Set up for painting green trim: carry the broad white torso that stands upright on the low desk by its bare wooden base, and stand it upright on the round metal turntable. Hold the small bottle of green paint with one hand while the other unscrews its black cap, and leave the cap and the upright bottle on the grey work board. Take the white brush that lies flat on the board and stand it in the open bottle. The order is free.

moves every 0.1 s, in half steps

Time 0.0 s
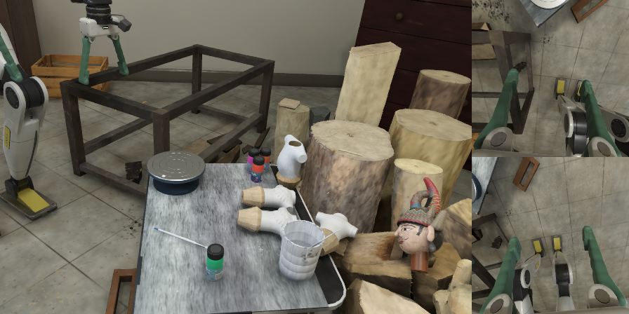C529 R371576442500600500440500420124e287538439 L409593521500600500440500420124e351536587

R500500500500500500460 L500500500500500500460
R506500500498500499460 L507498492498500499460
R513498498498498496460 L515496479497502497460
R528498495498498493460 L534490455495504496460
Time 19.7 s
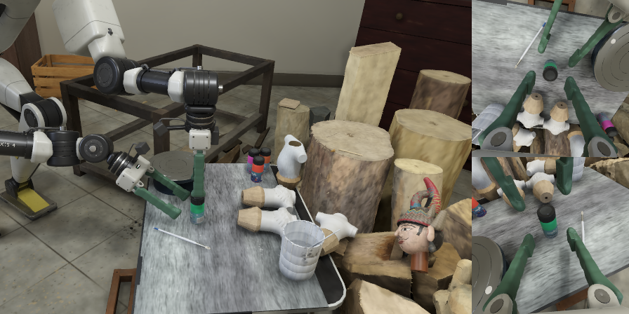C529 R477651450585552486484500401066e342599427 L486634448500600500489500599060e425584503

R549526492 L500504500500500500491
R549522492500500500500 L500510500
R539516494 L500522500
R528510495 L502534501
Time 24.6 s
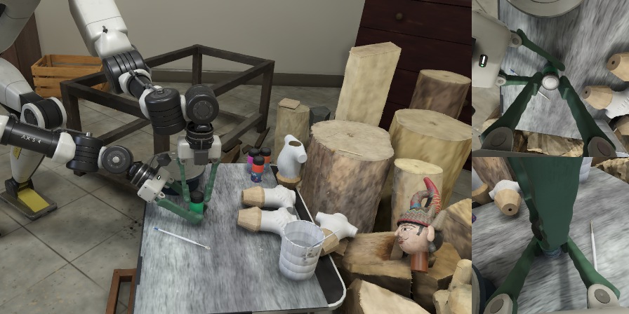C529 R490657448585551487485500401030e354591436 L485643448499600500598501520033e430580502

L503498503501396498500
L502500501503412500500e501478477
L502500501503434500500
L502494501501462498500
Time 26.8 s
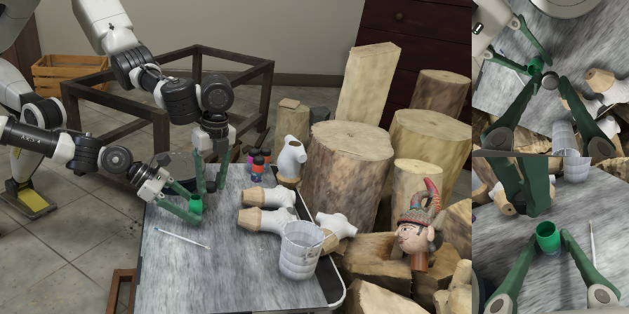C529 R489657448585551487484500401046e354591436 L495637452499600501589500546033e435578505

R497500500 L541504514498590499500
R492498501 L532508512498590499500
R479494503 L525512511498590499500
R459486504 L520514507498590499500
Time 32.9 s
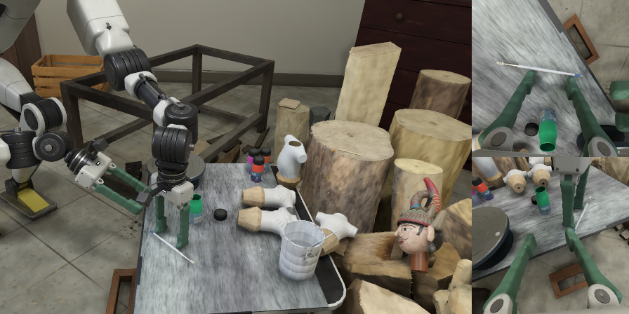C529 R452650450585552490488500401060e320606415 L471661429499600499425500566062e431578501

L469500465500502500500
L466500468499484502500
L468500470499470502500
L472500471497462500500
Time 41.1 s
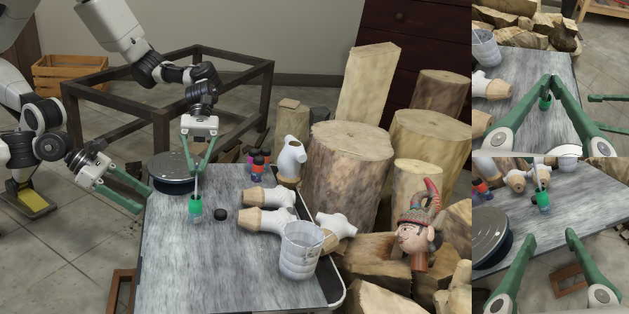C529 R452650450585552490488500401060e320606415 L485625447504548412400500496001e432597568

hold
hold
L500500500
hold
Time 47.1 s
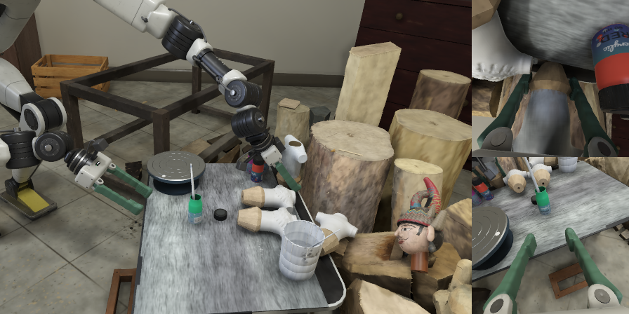C529 R451650450585552490488500401060e320606415 L556657497560579514478500597073e464563542

hold
hold
hold
L500498500
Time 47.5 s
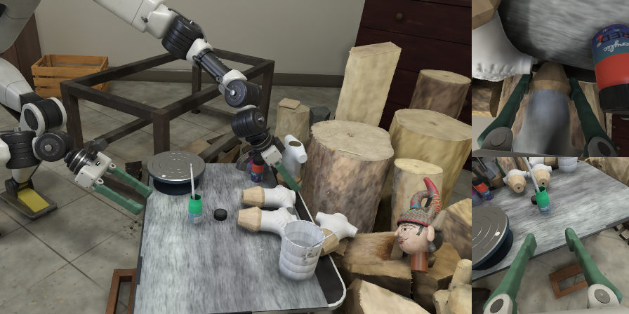C529 R451650450585552490488500401060e320606415 L556657497560579514478500597072e464563542

L500490500
L500480500
L500462500
L500448500
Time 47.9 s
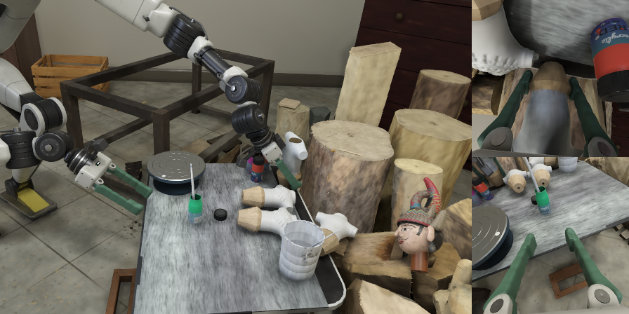C529 R452650450585552490488500401060e320606415 L555654497560579513478500598071e465561544

L500444500
L500448500
L500462500
L500478500
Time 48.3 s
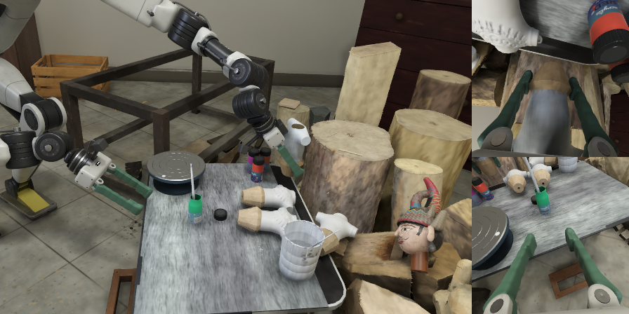C529 R451650450585552490488500401060e320606415 L555642497560579513478500598071e467558549

L500492500
hold
hold
L486492498500506500500
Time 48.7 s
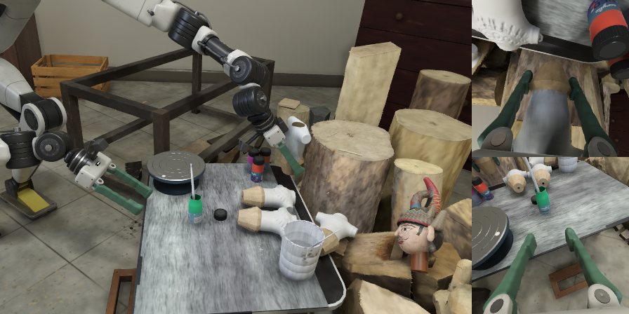C529 R452650450585552490488500401060e320606415 L556641497560579514478500597071e468558549

L470484498500512500500
L450474497500520500500
L436466492500526500500
L421462493502532501500
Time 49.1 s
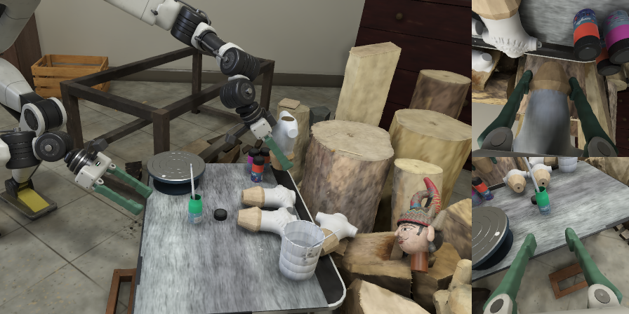C529 R452650450585552490488500401060e320606415 L546636496562578505492500600071e468558561

L413460491500536503500
L406462490500540503500
L403464490500542503500
L402470492500544503500
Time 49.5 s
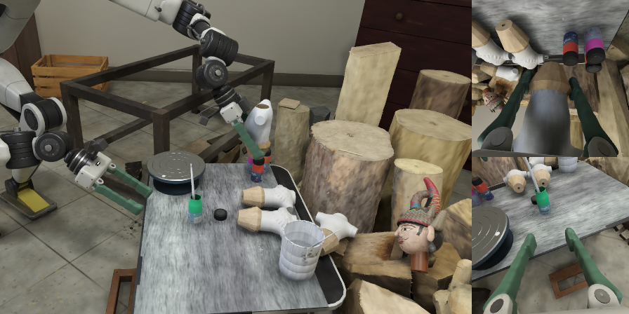C529 R452650450585552490488500401060e320606415 L528629494561578490516500599071e466555578

L402472492500546500500
L400478490499550502500
L399484489500552503500
L397492491500554503500
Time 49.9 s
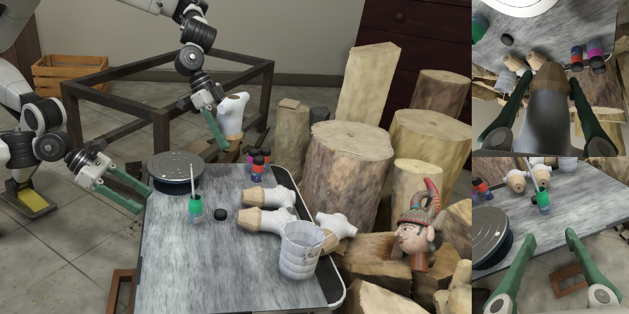C529 R451650450585552490488500401060e320606415 L504623492552579468553499585071e463550593

L397500493499556502500
L399510495499556502500
L402516494499558502500e477478551
R500500500 L408526497499558502500e479482543
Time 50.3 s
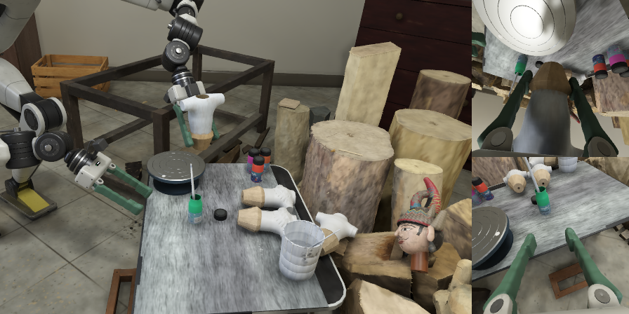C529 R452650450585552490488500401060e320606415 L483625491535579450583499556071e458546605

L415534501497556500500e480490533
L429544500499548502500
L448548500499536502500
L469544499499522502500
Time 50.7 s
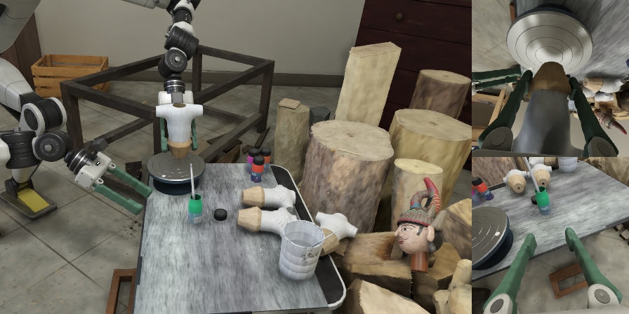C529 R451650450585552490488500401060e320606415 L468634491515579441597500525071e455546610

L487536502
L499524502500502500500
L500512500
L500504500
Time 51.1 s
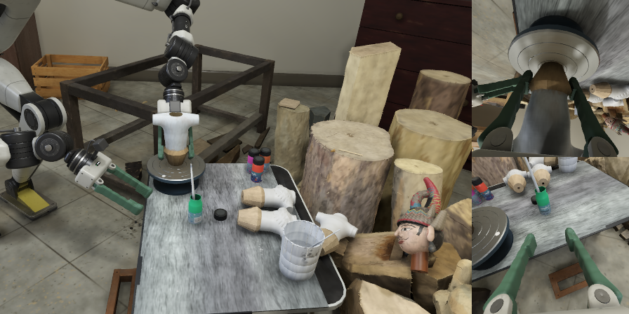C529 R452650450585552490488500401060e320606415 L466639492513579440598500521071e454549609

hold
hold
L500500500500500500528
hold
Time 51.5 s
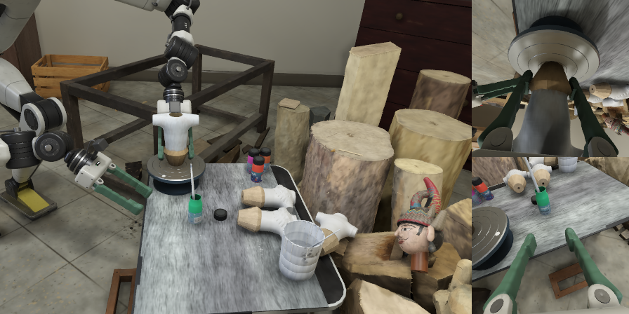C529 R451650450585552490488500401060e320606415 L466640492513579440598500521071e454549609

hold
hold
hold
hold
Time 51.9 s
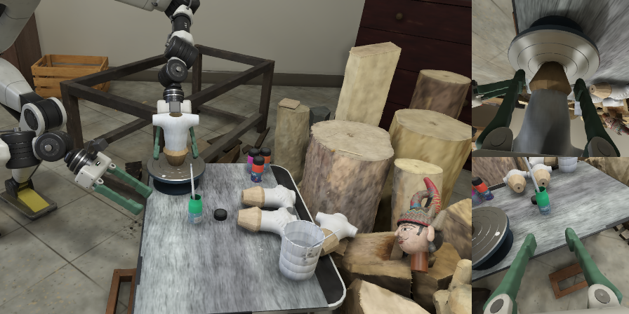C529 R451650450585552490488500401060e320606415 L466639492513579440598500521100e454549609

hold
L500494506
L498482511
L495462524
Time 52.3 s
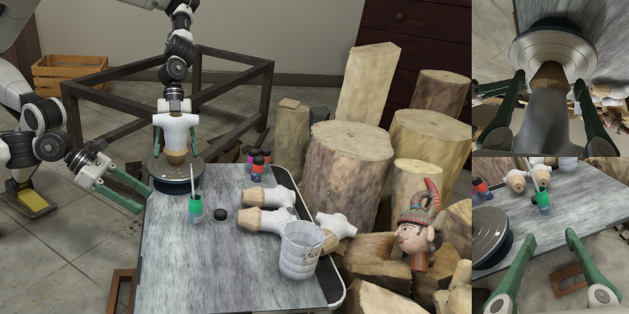C529 R452650450585552490488500401060e320606415 L466638493513579440598500521100e454547610

L491444538
L491434545
L489432546
L491434545
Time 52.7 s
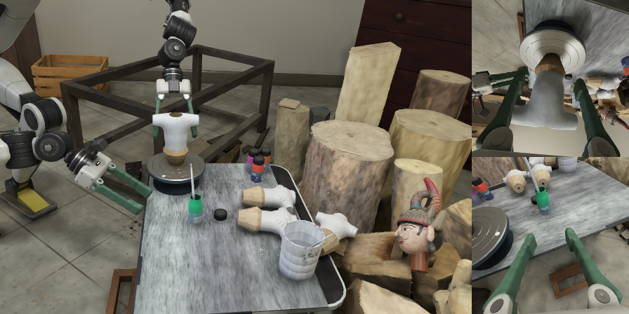C529 R451650450585552490488500401060e320606415 L464624502513579440598500521100e451535620

L492442540
L494458529
L497478516
L498492506
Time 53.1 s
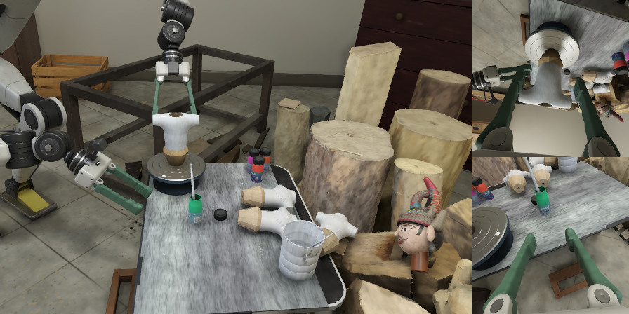C529 R451650450585552490488500401060e320606415 L463615508513579440598500521100e447526625

hold
hold
L501500498
hold
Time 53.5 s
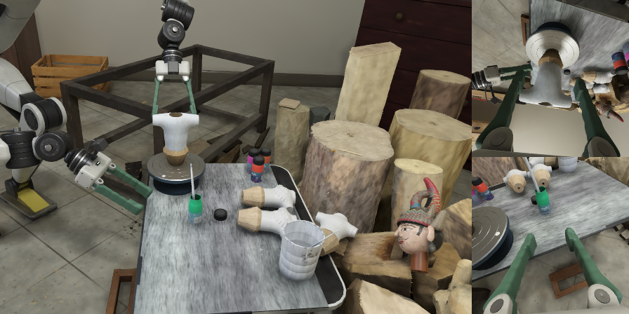C529 R451650450585552490488500401060e320606415 L462615509513579440598500521100e447525626

hold
hold
hold
hold
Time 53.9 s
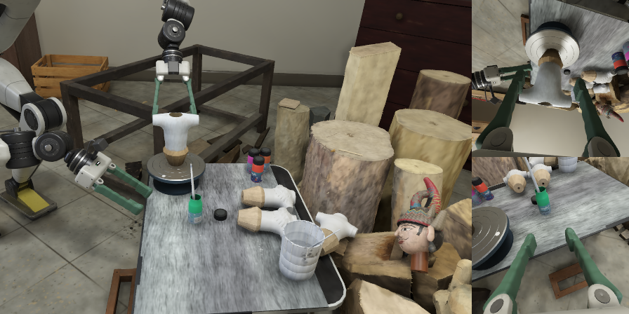C529 R451650450585552490488500401060e320606415 L463615508513579440598500521100e447525626

hold
hold
hold
hold
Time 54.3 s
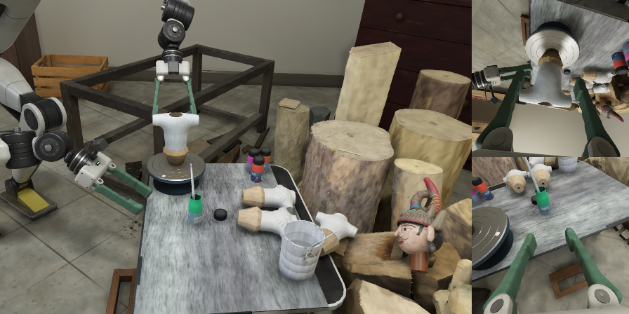C529 R451650450585552490488500401060e320606415 L463615508513579440598500521100e447525626

hold
hold
hold
hold
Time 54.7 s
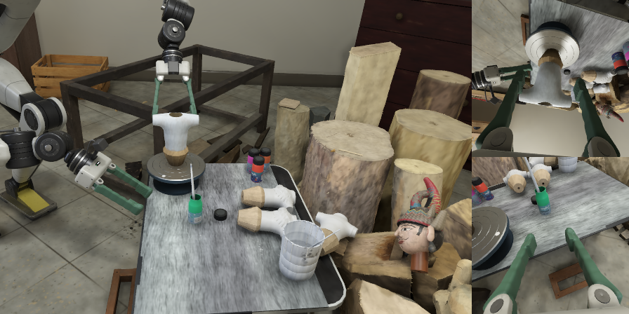C529 R451650450585552490488500401060e320606415 L463615508513579440598500521100e447525626

done
